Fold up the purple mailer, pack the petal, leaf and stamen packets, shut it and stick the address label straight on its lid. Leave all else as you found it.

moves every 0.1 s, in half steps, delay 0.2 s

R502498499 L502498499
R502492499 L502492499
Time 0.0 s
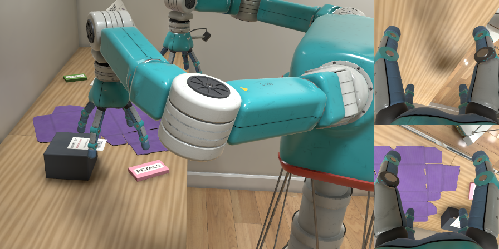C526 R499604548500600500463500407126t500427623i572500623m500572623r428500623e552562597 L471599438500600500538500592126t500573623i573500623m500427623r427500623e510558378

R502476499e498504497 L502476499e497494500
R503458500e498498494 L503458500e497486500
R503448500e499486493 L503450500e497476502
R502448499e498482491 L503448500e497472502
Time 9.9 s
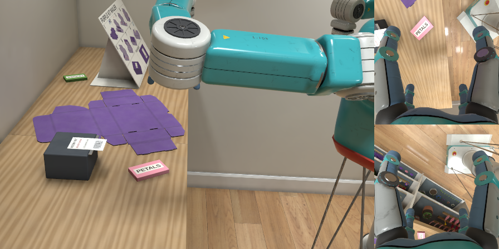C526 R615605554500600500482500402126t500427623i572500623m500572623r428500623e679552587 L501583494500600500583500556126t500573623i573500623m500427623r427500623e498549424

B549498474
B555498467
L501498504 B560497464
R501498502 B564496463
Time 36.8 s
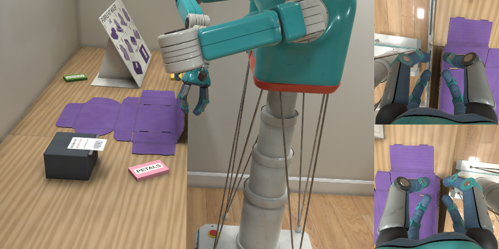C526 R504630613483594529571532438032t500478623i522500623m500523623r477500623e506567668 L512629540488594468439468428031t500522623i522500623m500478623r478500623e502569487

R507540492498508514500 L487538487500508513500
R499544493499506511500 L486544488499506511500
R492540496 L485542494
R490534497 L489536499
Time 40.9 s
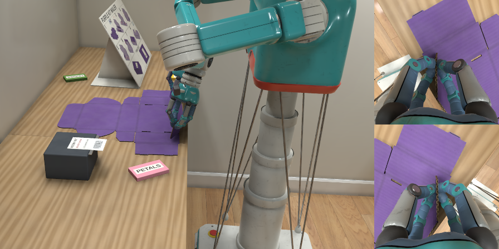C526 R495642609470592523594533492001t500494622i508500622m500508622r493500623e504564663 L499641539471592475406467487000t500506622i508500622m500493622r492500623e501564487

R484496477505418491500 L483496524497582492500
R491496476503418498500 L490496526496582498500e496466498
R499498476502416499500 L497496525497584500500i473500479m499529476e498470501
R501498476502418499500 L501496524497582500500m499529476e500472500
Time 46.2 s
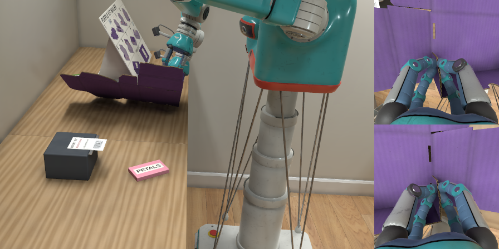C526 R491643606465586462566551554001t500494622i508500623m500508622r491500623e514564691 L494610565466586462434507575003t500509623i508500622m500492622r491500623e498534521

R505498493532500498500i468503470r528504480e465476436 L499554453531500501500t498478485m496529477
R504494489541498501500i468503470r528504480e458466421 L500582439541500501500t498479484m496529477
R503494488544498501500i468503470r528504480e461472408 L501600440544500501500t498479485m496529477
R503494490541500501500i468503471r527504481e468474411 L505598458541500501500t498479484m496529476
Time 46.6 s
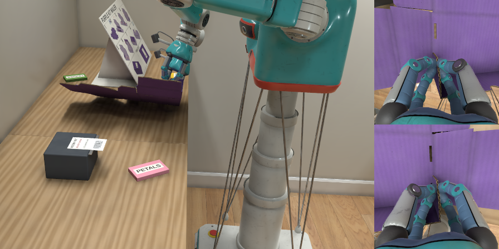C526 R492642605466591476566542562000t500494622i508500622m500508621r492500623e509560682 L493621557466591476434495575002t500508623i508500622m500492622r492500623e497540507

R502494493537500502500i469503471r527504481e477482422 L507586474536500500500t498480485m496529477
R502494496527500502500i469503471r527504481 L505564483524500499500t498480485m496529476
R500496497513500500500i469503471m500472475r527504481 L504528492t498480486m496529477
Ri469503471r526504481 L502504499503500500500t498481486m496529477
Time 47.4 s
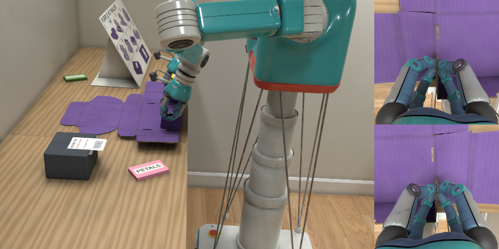C526 R492641604466594500567524570001t500493622i507500622m500507621r492500623e504556666 L494641551466594500434476571001t500507622i508500622m500493622r493500622e500555489

Rt500499500i501500500m500502500r499500500 L503496498498498501500t500501500i501500500m500498500r499500500
R503496500t500497500i503500500m500503500r497500500 L502496499500498503500t500502500i503500500m500497500r497500500
R503496500498502501500t500496499i503500499m500503499r496500499 L503496500t500503499i504500499m500496499r497500499
R503496500t500492500i508500500m500509501r490500499 L502496499501498502500t500508500i509500500m500491500r492500500
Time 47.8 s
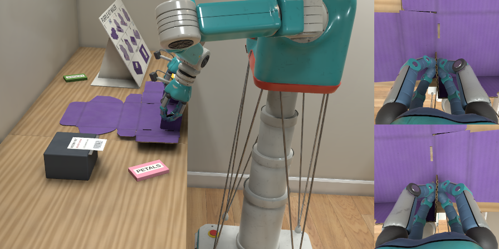C526 R492641604465594501567524570005t500491623i510500623m500509621r490500624e504556666 L494641550465594500433475570005t500509623i510500622m500490623r490500623e500555490

R503496500500502500500t500486500i514500500m500515501r486500499 L502496499t500514500i514500500m500486500r486500500
R503496500501502502500t500490501i512500501m500511502r489500500 L502496499500498500500t500511500i512500501m500490501r488500500e499496508
R506482501500504503500i507500501m500506501r494500500 L506482501500496503500t500506501i506500501r493500501
R511456501498506504500i502500501r499500500 L510456500501496504500i501500501r498500501
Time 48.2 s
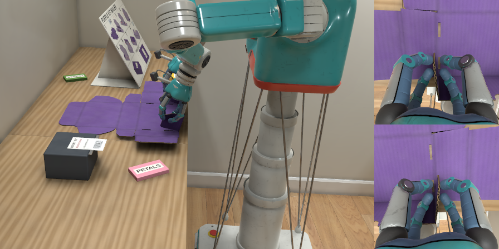C526 R492641604464593501568525569029t500478623i521500622m500521622r479500623e504556666 L494641550465594499432475569028t500521622i521500622m500480622r479500623e500555490

R499444498488520501500 L498444491510480500500
R473452491470546491500 L474450480524452491500
R446472484455568482500e513514549 L448472472536430484500e527490431
R430494482449578474500e514532540 L428494467541420478500e530504431
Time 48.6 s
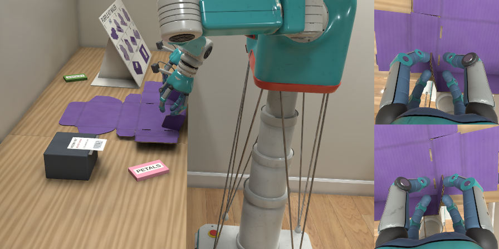C526 R491631603466594497580531552032t500477623i523500623m500522623r477500623e505552671 L493631548466594501421470553031t500523623i523500623m500478623r477500623e502550483

R426506480448582467500 L422506465542416472500e529516447
R424510481452582461500 L422510465538414468500
R422510482457582458500 L423512464534414466500
R423510479459580454500 L423512464528414465500
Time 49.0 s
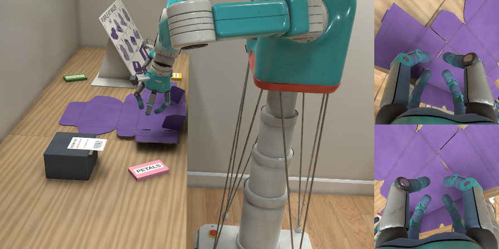C526 R475632599481596477598516486032t500477623i523500623m500522623r477500623e507561677 L477632542481597513402483487031t500523624i523500623m500478623r477500623e508552471

R434508481467570458500 L432510469522426467500
R448506485476556463500 L447506478519442472500
R468502492486534476500 L469502486511462481500
R488500497493514491500 L489500493
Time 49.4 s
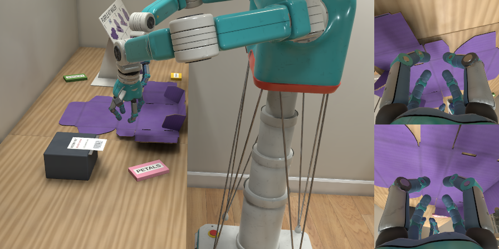C526 R460634595495591459576477440032t500477623i523500623m500522623r477500623e508571672 L462634536495597525423512437031t500523624i523500623m500478623r477500623e509558470

hold
hold
L503498500500500500500
hold
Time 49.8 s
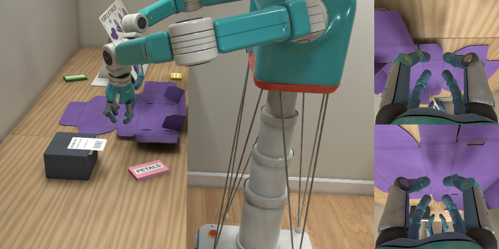C526 R459634595497590456571471436032t500477623i523500623m500522623r477500623e508572671 L460634535497597526429516432031t500523624i523500623m500478623r477500623e509559471

hold
R501496502
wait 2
R500522497 L503524498
R499548496500498500500 L506550495500498500500
R499558496500496500500 L508560494500496500500
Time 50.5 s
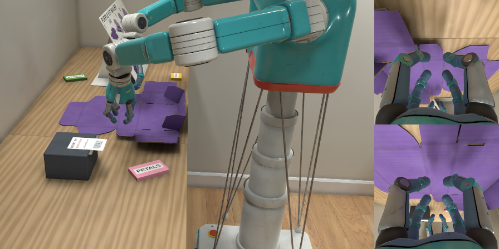C526 R458635595496590456571471436032t500477623i523500623m500522623r477500623e508573671 L460635535497597526429516432031t500523624i523500623m500478623r477500623e509560471

R499552496 L506554495
R502540496500498500500 L506544498
R502530499 L504532499
R500514500 L503516500
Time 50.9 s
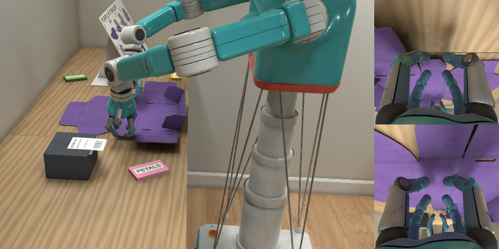C526 R458647594497590456572471437032t500477623i523500623m500522623r477500623e509580666 L462648534497597526430516430031t500523624i523500623m500478623r477500623e509567473

R503506500
hold
Rt500498501i502500501 Lt500501500i501500501
hold
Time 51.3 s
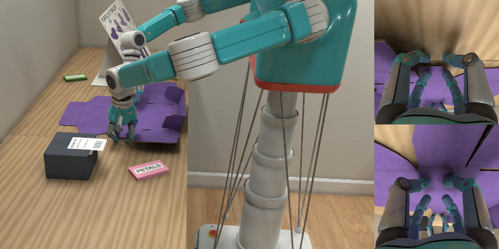C526 R458649594497590456573472437030t500479623i521500623m500522623r477500623e509580665 L461650534496597526430516430031t500522623i522500623m500478623r477500623e509568473

Rt500497501 L502500509504500499500
Ri503500501 L502496516510500500500i502500501
L500492520513500500500
Rt500496501 L501486517511500501500
Rt500496502i504500502 L501472514511500501500
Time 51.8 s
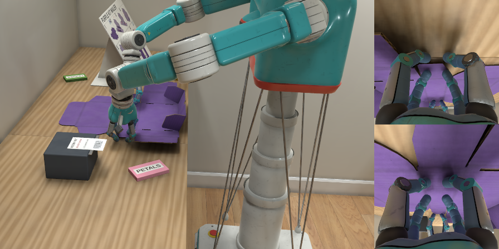C526 R458649594497590456573472437030t500479622i521500622m500522623r477500623e509580665 L462650537496595531430520431031t500523623i522500623m500478623r477500623e509569473

L500458513513500500500i499500500
R503506500t500495502 L499456521514500499500
Rt500495502 L499458528516500500500
Ri505500502 L500466538511500501500i497500499
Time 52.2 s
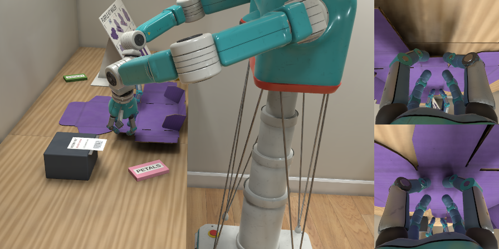C526 R458649594497590456573472437030t500479623i521500623m500522623r477500623e509580665 L461643540496592539430525433031t500523623i525500624m500478623r477500623e510567470

L500476548i496500499e486488518
Rt500494502 L500492556
L499504557i497500500
Ri506500502 L500512551
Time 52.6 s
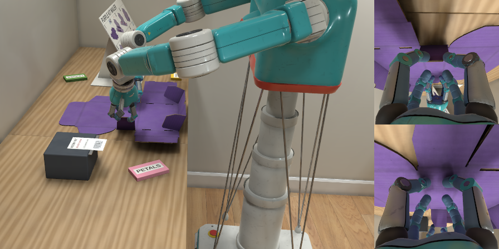C526 R458649594497590456573472437030t500479623i521500623m500522623r477500623e509580665 L461637549496590544430528435031t500523623i523500623m500478623r477500623e508565474

L500520551
Rt500493502 L499530547
Rt500493503i507500503 L500536538
L500536526
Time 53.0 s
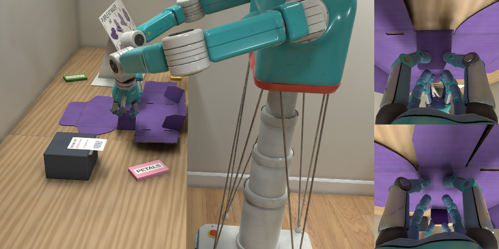C526 R458649594497590456573472437030t500479622i521500623m500522623r477500623e509580665 L461642560496590544430528435031t500523623i521500623m500478623r477500623e504569483

Rt500492503 L500532516i501500500
L501518507
Ri508500502
L502508503i503500501
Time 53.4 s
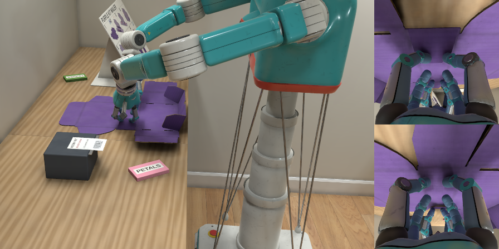C526 R458649594497590456573472437030t500478623i521500623m500522623r477500623e509580665 L461648564495590544430528434030t500521622i520500622m500478623r477500623e504573487

Rt500492502
R503502500 Li504500501
R502480503t500491502 Lt500502502i504500502
R501456514503500500500i507500502 Li505500502
R498452552511500501500t500501500i499500500 Lt500503502
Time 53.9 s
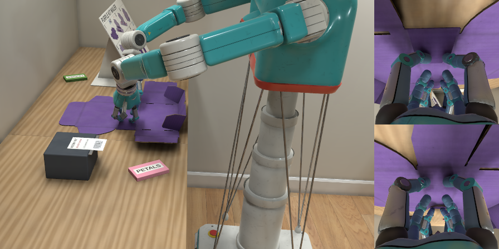C526 R458649594498590456573472437033t500475624i524500624m500522623r477500623e509580666 L461648564495590543430528434030t500521622i520500622m500478623r477500623e504573487

R499470590520500500500t500506499i495500499 Li505500502
R498490604523502500500t500507498 Lt500504502i506500503
R497506596522500498500i496500499
R500526561514500499500i498500499 Lt500505502i507500503
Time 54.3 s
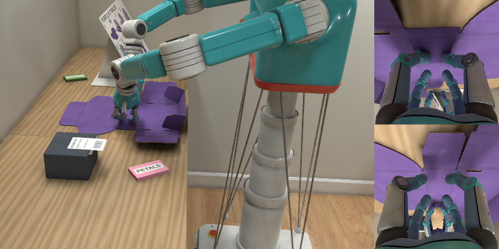C526 R458641607497594466573479435034t500474624i525500624m500522623r477500623e509572676 L461648564495590543430528434029t500521623i521500622m500478623r477500623e503573487

R500540526
R500536500497500500500
R500524487493500501500 Lt500506502i508500503
R501508482490500500500
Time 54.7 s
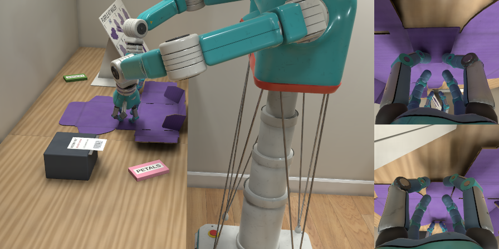C526 R458648619497596474572484433031t500477623i523500623m500522623r477500623e511574678 L461647564495590543430528434030t500521623i521500622m500478623r477500623e503573487

R501496482487500500500 Li509500503
R499476486487500500500 Lt500507502
R500460487490500500500 Li510500503
R501454482487500500500
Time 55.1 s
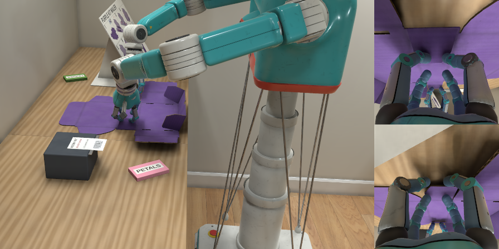C526 R458649615497594466572478434031t500477623i524500623m500522623r477500623e511576678 L461647564495590543430528434030t500521623i521500622m500478623r477500623e503573487

R501458476484500500500i498500499 Lt500507502
R501464469487500500500 Li510500504
R501472459 Lt500507503i511500504
R502486450i498500499 Lt500507503
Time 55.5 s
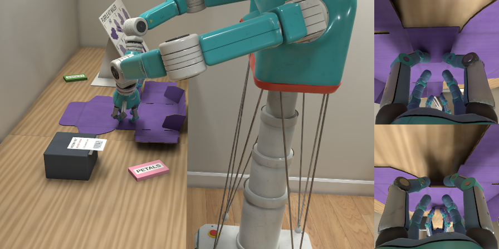C526 R458640611497590457572472437031t500477623i524500623m500522623r477500623e511574680 L461647564495590543430528434030t500522623i521500622m500478623r477500623e503573487

R502500448
R501512446i498500500 Li511500504
R501520446 Lt500508502
R501530453 Li512500504
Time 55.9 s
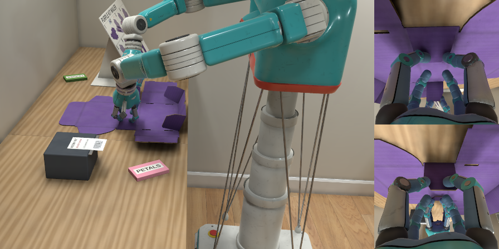C526 R458639600497590456572471437031t500477623i523500623m500522623r477500623e509575672 L461647564495590543430528434031t500522623i521500623m500478623r477500623e503573487

R502536463
R502536473 Lt500507502
R499532483
R501518492 Lt500506502
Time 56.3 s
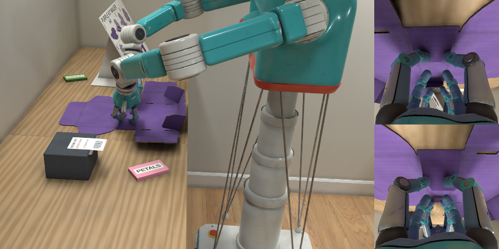C526 R458646590498590456572471437031t500477623i522500623m500522623r477500623e508579663 L461647564495590543430528434032t500523623i522500623m500478623r477500623e503573487

R503510498i502500501 Li512500503
R503508498
Rt500498502i503500502 Li513500503
R503506498t500492502i509500502m500505501r495500500 L504510499t500505501
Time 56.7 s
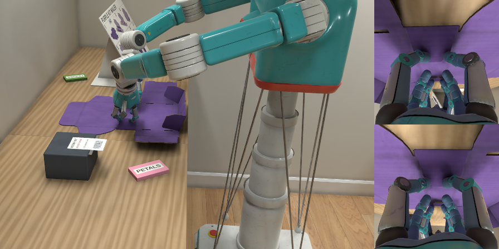C526 R458648589497590456572472437030t500479622i520500622m500522623r477500623e508580662 L461647564495590543430527434032t500524623i522500623m500478623r477500623e503573487

R503496495t500481501i520500501m500514500r487500500 L505502493
R502484493t500469500i532500500m500521500r479500500 L504490489t500504501
R501474494t500461498i542500497m500526500r474500500 L503478485
R503466495500498500500t500479499i539500494m500521500r479500500 L502470483t500497500i507500502
R515462493506500501500t500495500i529500493 L504470479t500495499i501500501
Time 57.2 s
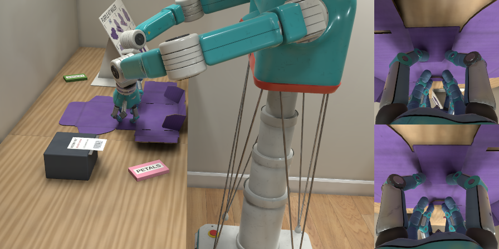C526 R458646588497590456572471437067t500456623i540500623m500537623r463500623e508578662 L461646563495590543430528434036t500528624i530500625m500478623r477500623e504571485

R525466490511500501500t500504501i505500499 L503474475i498500500
R543482489520500500500i489500504 L501478472i493500498
R560496489527500499500i485500505 L502480473499500498500i491500497
R567502488530500499500i488500503 L502488480493500495500i492500497
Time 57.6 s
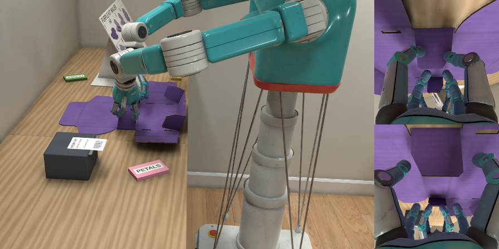C526 R462639586497592462573475436095t500445623i569500619m500553623r447500623e506572662 L461641558495590544430528434032t500523624i532500626m500478623r477500623e505568480

R569504487531500501500 L501496489487502493500
R567508488531500501500 L501502494484502492500
R560510489527500499500 L501502494483502491500
R547516491522500498500 L501502494483502491500i499500500
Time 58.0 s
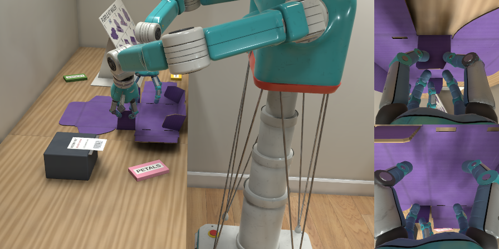C526 R476641584497599483572490432095t500445623i555500623m500554623r446500623e504567656 L461639554499593538430527433032t500523623i524500623m500478623r477500623e504566481

R531524494514500499500 L502502496483502491500
R516524498507500499500 L502500496483502491500
R507520499503500500500 L501502494483502491500
R504518499 L502502493483502491500
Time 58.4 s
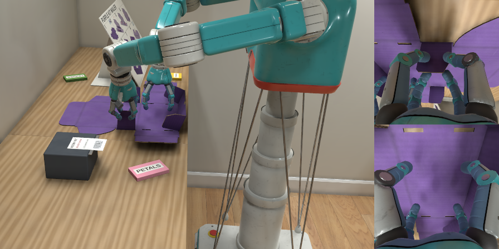C526 R485646582498600497572499431095t500445623i555500623m500554623r446500623e504568649 L461640553506597525431523431032t500523623i523500623m500478623r477500623e501564488

R503518500 L503502495483502491500
R503516500 L501502494483500491500
R502516499 L501502494483500491500
R502516499 L502502496484502490500
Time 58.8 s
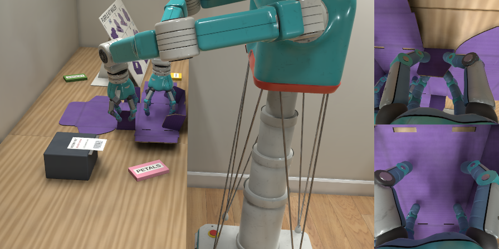C526 R485650583498600498572500431095t500445623i555500623m500554623r446500623e505571648 L462641551514598512432518429032t500523623i523500623m500478623r477500623e499564495

R501520502 L502502496485502491500
R501520502 L500500497491502495500
Ri498500502
hold
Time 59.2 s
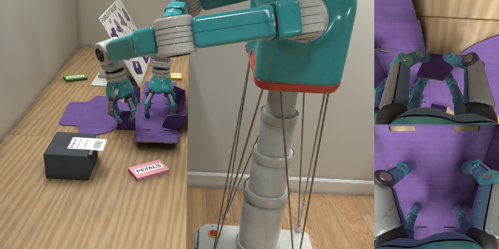C526 R485651582499600498572499431095t500445623i556500622m500554623r446500623e505572648 L462642550520598501432515428032t500523623i523500623m500478623r477500623e498564501

Rm500501501
Rt500501500i497500502
hold
L497498500
Ri496500502m500501501r499500501
hold
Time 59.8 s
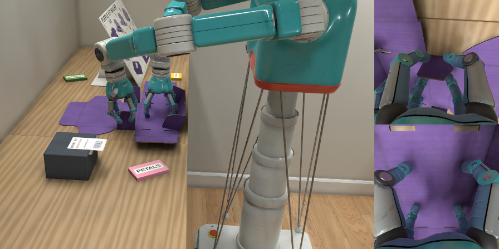C526 R485651582499600498572499431094t500446623i556500622m500554623r446500623e505572647 L462642550521598500432515428032t500523623i523500623m500478623r477500623e498564501

hold
Ri495500502 Lt500494500i495500500m500505500r506500500
Rr498500500
Lt500494500i495500500m500505500r506500500
Lt500494500i495500500m500505500r506500500
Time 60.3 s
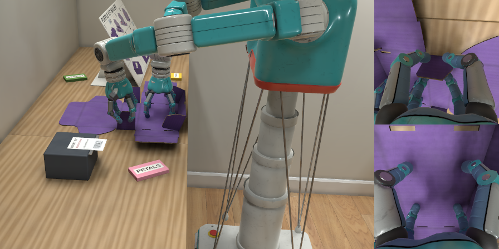C526 R485651582499600498572499431094t500446623i556500623m500554623r446500623e505572648 L462642550521598500432515428025t500519623i520500623m500480623r481500624e498564502

Ri494500502 Lt500494500i495500500m500505500r506500500
Rm500502500 Lt500494500i495500500m500505500r506500500
Lt500494500i495500500m500505500r507500499
Lt500494500i495500500m500506500r507500499
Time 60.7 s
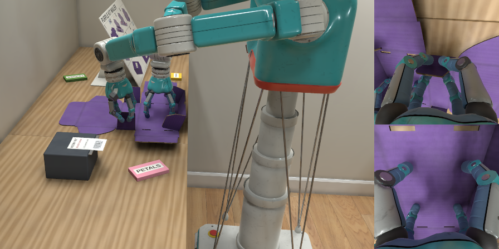C526 R485651582500600498572499431094t500446623i556500623m500554623r446500623e505572647 L462642550521598500432515428012t500512624i515500623m500486623r487500624e498564502

Ri493500502 Lt500494500i495500500m500506500
Rr497500500 Lt500500499i494500500m500506500r501500499
Li494500500m500501499
Lt500492496i493500496m500508495r509500495
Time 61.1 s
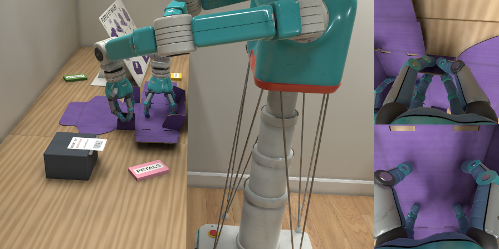C526 R485651582499600499572499431094t500446623i556500623m500554623r446500623e505572647 L462642550521598500432515428005t500509625i510500624m500490625r490500624e498564502

Lt500482491i482500487m500520487r522500487
Ri492500501 Lt500476485i472500477m500530477r531500477
Ri492500501 Lt500475482i470500474m500532474r533500474
L499498498i471500475
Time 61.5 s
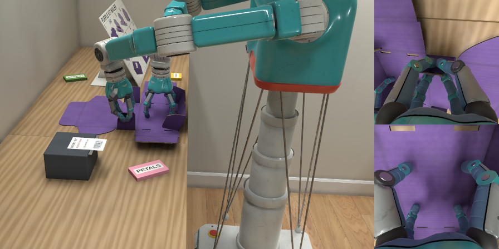C526 R485651582500600499572499431094t500446623i555500623m500554623r446500623e505572647 L462642550521598500432515428002t500507624i507500623m500491623r491500623e498565502

Ri492500502 Li471500476
Ri491500502
Rm500503500
hold
hold
Ri490500502r497500501
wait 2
L505494496498500514500
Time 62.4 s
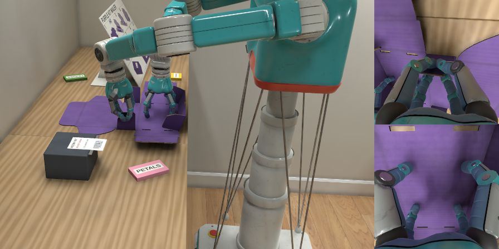C526 R485651582499600499572499431094t500446623i555500623m500554623r446500623e505572647 L462642550521598501432515428001t500506624i507500622m500492623r492500623e498565502

Ri490500502r497500500 L510492497498500527500
L513490497498500532500
Rm500501500 L513490497499500534500
Rt500499500 L518492496498500540500
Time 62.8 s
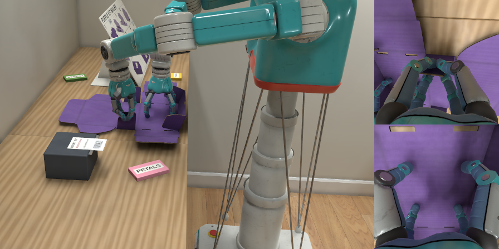C526 R485651582499600499572500431096t500446623i555500623m500555623r446500623e505572647 L463642550508600500431506428001t500506624i507500622m500492623r492500623e499560495

L520494497497500545500
Ri489500502m500500501 L526496497499500547500
L529498498499500547500
L529502498500500546500e504512492
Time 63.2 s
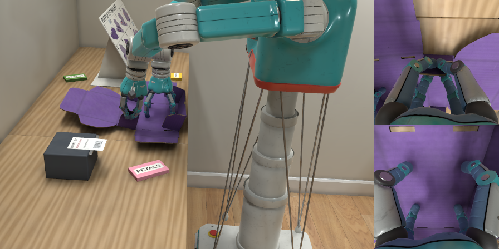C526 R485651582499600499572500431096t500446623i555500623m500555623r446500623e505572647 L466641550477597499433484428001t500507624i507500622m500492623r492500623e500555489

L529506498502500544500
Rm500499500 L530510497503502543500e512558483
L530514497504502538500m499531475e520580477
Rr498500500 L529514495510502515500m499531475e524562466
